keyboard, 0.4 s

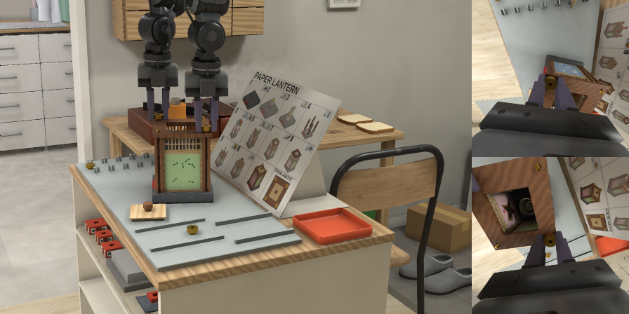R -62 405 1488, 0 100 0, 99 0 14, 24. L -183 405 1585, 0 100 0, 99 0 14, 24. Base. Camera 1362, 0 31 95, 100 -2 0

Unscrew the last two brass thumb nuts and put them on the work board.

R> q51 x24 L> q51 x24
